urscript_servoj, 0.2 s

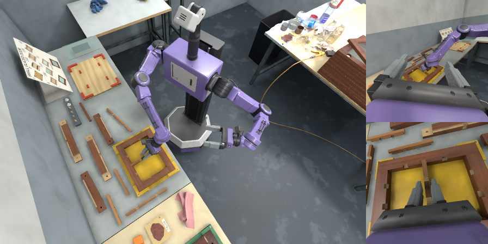R joints 96 -14 61 61 39 86 80, 623 84 58, 67 -22 -71, -32 -95 0, 24. L joints 139 121 66 120 -8 -78 128, 393 348 344, 47 -88 -7, -85 -43 -30, 94. Torso joints 695. Base. Camera 767 452 1179, -38 -26 -89, -61 79 3
servoj([1.6795, -0.2466, 1.0620, 1.0597, 0.6770, 1.4949, 1.4024]) # right
rq_move(190) # right
servoj([2.4251, 2.1147, 1.1469, 2.0949, -0.1438, -1.3665, 2.2263]) # left
rq_move(0) # left
set_torso([0.695])
set_base([0.000, 0.000, 0.0000])

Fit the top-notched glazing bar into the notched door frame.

servoj([1.6841, -0.2477, 1.0650, 1.0570, 0.6804, 1.4983, 1.3969]) # right
rq_move(255) # right
servoj([2.4252, 2.1142, 1.1466, 2.0961, -0.1452, -1.3645, 2.2262]) # left
